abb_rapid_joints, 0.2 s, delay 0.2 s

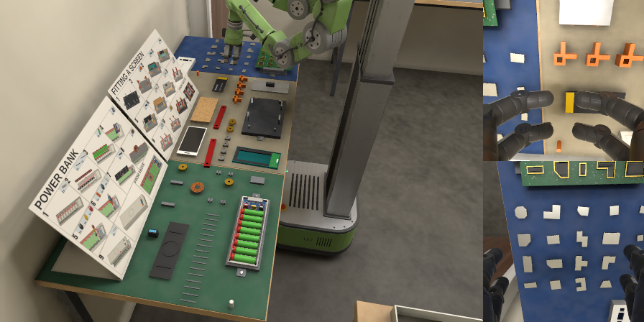R joints 20 -17 63 69 113 156 3, 444 -332 140, 0 0 -100, 0 100 0, 126, tips 18 -74 147, 18 74 147, -18 74 147, -18 -74 147. L joints -41 4 33 76 122 141 75, 427 -85 93, 7 0 -100, 0 100 0, 19, tips 19 17 130, 18 -17 131, -18 -18 130, -18 17 131. Torso joints 757. Base. Camera 156 1328 899, 11 -71 -69, -99 -17 1
T_ROB_R: MoveAbsJ [20.4,-16.8,63.3,69.4,112.9,156.0,2.5], vmax, fine, tool0;
T_ROB_R: g_MoveTo 126.1;
T_ROB_R: Set_thumb [18.4,-73.8,146.7];
T_ROB_R: Set_index [18.4,73.7,146.7];
T_ROB_R: Set_middle [-18.4,73.7,146.7];
T_ROB_R: Set_ring [-18.4,-73.7,146.7];
T_ROB_L: MoveAbsJ [-40.7,3.9,32.5,76.2,122.4,141.2,74.7], vmax, fine, tool0;
T_ROB_L: g_MoveTo 18.7;
T_ROB_L: Set_thumb [18.7,17.3,130.5];
T_ROB_L: Set_index [18.4,-17.4,130.8];
T_ROB_L: Set_middle [-18.4,-17.8,130.4];
T_ROB_L: Set_ring [-18.4,17.3,130.8];
Set_torso [756.8];
Set_base [0.0,0.0,0.0];

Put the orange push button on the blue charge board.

T_ROB_R: MoveAbsJ [20.5,-16.7,63.2,69.3,113.0,156.0,2.5], vmax, fine, tool0;
T_ROB_L: MoveAbsJ [-35.1,18.9,22.7,64.9,130.9,129.6,77.7], vmax, fine, tool0;
T_ROB_L: g_MoveTo 18.9;
T_ROB_L: Set_thumb [18.7,17.5,130.5];
T_ROB_L: Set_index [18.4,-16.7,130.8];
T_ROB_L: Set_middle [-18.4,-17.9,130.3];
T_ROB_L: Set_ring [-18.4,17.0,130.8];
Set_base [0.3,-0.4,0.0];
